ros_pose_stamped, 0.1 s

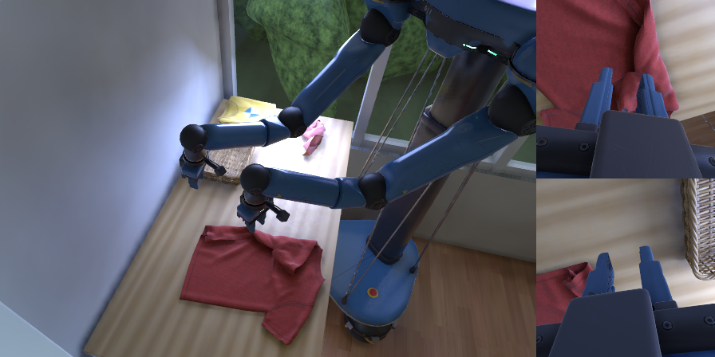R 658 -301 154, 0 -20 -98, -75 -65 14, 30. L 580 -57 158, -5 -8 -100, -97 -24 7, 29. Base. Camera 883 456 1036, -37 -55 -75, -85 52 3
right_pose: {position: {x: 0.6576, y: -0.3012, z: 0.1538}, orientation: {x: 0.908, y: -0.407, z: 0.041, w: 0.094}}
right_gripper: {position: 0.0302}
left_pose: {position: {x: 0.5804, y: -0.0573, z: 0.1577}, orientation: {x: 0.788, y: -0.614, z: 0.004, w: 0.048}}
left_gripper: {position: 0.0289}
base: {forward: 0.0000, left: 0.0000, turn_left: 0.000}

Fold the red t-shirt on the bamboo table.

right_pose: {position: {x: 0.6667, y: -0.2732, z: 0.1465}, orientation: {x: 0.921, y: -0.380, z: 0.039, w: 0.075}}
right_gripper: {position: 0.0332}
left_pose: {position: {x: 0.5804, y: -0.0573, z: 0.1576}, orientation: {x: 0.788, y: -0.614, z: 0.004, w: 0.048}}
